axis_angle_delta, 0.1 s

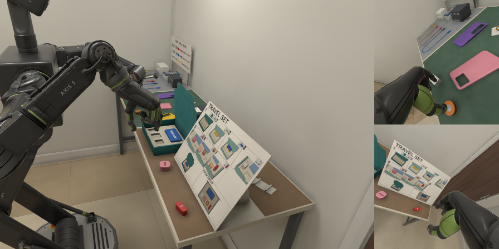R 330 -448 331, -1 -1 -100, 97 -26 -1, 30, tips 15 16 124, 15 78 125, 6 44 75, -10 40 66, -21 39 60. L 485 348 79, 1 2 -100, -7 -100 -2, 43, tips 15 -7 124, 15 -86 126, 6 -44 74, -10 -40 66, -21 -39 59. Base. Camera 181 -1074 680, 36 81 -47, 93 -37 6

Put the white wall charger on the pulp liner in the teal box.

right gripper: 2.9; thumb: 0.0 0.0 0.0; index: 0.0 0.0 0.0; middle: 0.0 0.0 0.0; ring: 0.0 0.0 0.0; little: 0.0 0.0 0.0
left position: -1.0 5.5 0.0; rotation: -0.04 0.02 1.00 13.0; gripper: 4.3; thumb: 0.0 0.0 0.0; index: 0.0 0.0 0.0; middle: 0.0 0.0 0.0; ring: 0.0 0.0 0.0; little: 0.0 0.0 0.0
base: 0.0 0.0 0.0
